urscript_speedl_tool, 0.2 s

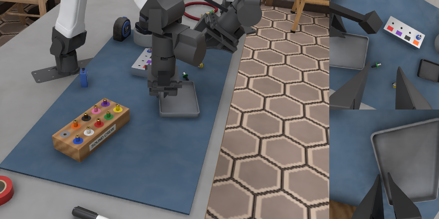R 13 561 812, 0 100 -1, 100 0 4, 15. L 91 469 932, -57 82 1, -1 -2 100, 50. Camera 583, 2 60 80, 100 -4 0

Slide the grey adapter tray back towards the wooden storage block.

speedl(in_tool([0.001, -0.001, 0.011, 0.00, 0.00, 0.00]), a=5) # right
rq_move(205) # right
speedl(in_tool([0.000, 0.000, 0.000, 0.00, 0.00, 0.00]), a=5) # left
rq_move(86) # left
